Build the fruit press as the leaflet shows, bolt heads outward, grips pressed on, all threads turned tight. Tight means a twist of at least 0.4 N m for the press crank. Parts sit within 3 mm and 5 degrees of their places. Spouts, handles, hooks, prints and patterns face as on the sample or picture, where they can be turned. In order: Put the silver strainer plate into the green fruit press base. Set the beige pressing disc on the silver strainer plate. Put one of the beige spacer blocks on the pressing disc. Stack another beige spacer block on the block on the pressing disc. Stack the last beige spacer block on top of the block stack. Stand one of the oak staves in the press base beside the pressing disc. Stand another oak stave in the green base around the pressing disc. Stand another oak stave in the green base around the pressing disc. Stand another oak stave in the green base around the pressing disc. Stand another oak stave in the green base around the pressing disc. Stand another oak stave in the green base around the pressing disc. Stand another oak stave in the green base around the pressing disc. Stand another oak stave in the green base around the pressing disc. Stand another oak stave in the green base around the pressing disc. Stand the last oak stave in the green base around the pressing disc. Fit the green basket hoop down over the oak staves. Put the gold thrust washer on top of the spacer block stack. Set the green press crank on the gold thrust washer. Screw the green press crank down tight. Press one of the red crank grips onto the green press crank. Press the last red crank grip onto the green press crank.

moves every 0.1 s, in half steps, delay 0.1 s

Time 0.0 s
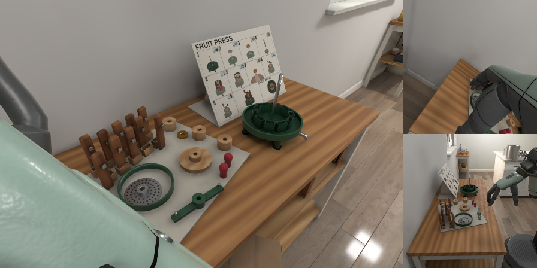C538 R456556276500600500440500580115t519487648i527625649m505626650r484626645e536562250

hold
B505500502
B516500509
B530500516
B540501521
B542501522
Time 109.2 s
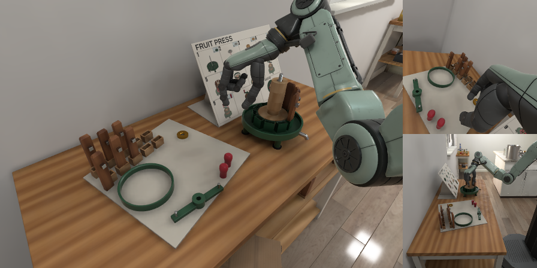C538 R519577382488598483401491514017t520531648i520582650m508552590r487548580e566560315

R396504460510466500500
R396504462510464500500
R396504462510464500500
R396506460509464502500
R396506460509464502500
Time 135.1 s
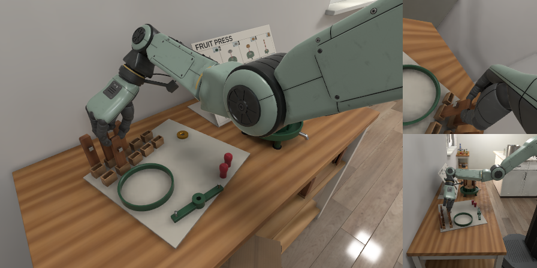C538 R439596369477596512437495423009t519536648i521575650m508552583r487548574e522540322

R500470500
R500450500m500500496r500501497
R502436500500504500500
R513438505500518500500
R527450511498532500500m500501498r500501498
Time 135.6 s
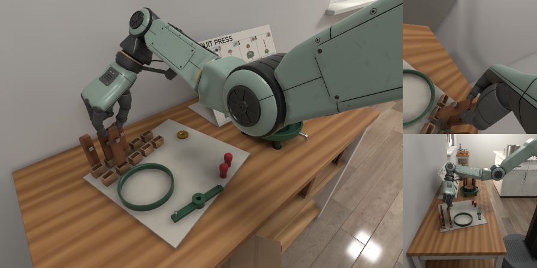C538 R439586369477596513436495423009t519536648i521575650m508553577r486550569e522540322

R536458517498542500500
R546462525498552500500
R557466529500560500500
R571470538500566500500
R581474546500570500500
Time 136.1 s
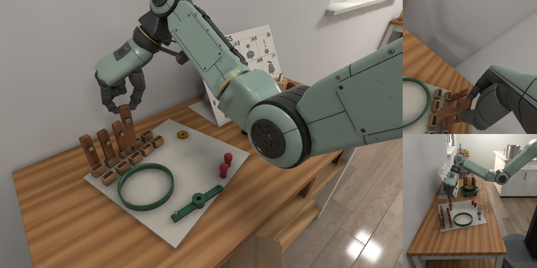C538 R451574375484596521410494457010t519536648i521575650m508554576r486551568e532551316

R588480551500572500500
R589484553500572500500
R591490555500572498500
R591492556502574498500
R590496557502574498500
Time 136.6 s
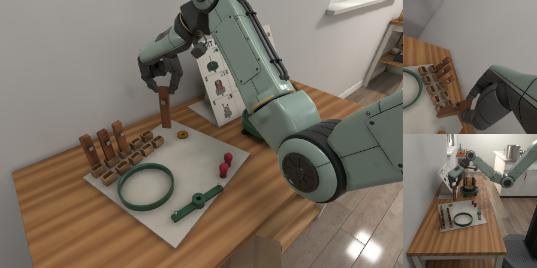C538 R476569389500597526403493524010t519536648i521575650m508554576r486551568e543560309

R590498557500572498500
R592500558500572498500
R592502558502574498500
R592502558501574496500
R592504558501574496500
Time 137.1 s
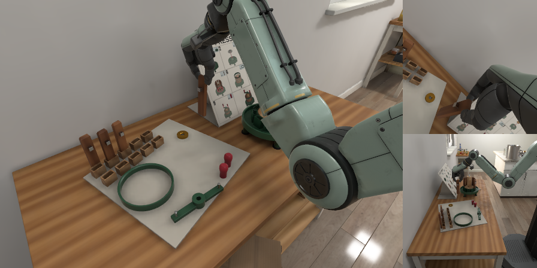C538 R502568404516597519442493581010t519536648i521575650m508554576r486551568e547561308

R592506560501574496500
R592508560500572498500
R592510560500572498500
R592510558499574496500
R587512553499574496500
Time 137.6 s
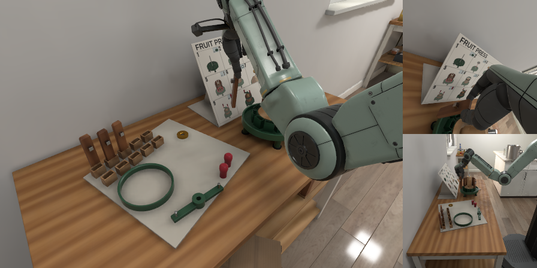C538 R528570420524597504508494600010t519536648i521575650m508554576r486551568e546555318

R577514547500572498500
R563516540500566498500
R549514531500556498500
R530508516500534498500
R509502504500512498500
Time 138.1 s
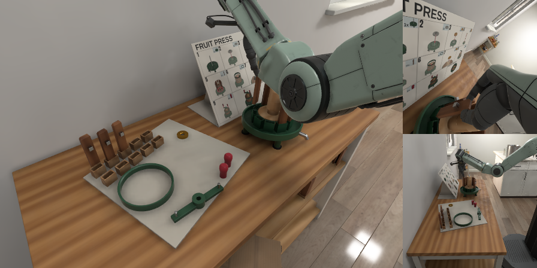C538 R548573431522597487566495575010t519536648i521575650m508554576r486551568e546541334

hold
hold
R500504498
R502510498498498500500
R502514500t503519495r500501500
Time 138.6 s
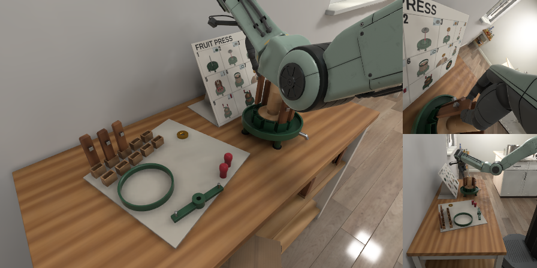C538 R549574431522597486570495571010t519536648i521575650m508554576r486551568e545539336

R502514500
R500516498
R500520498
R500524500
R500526500
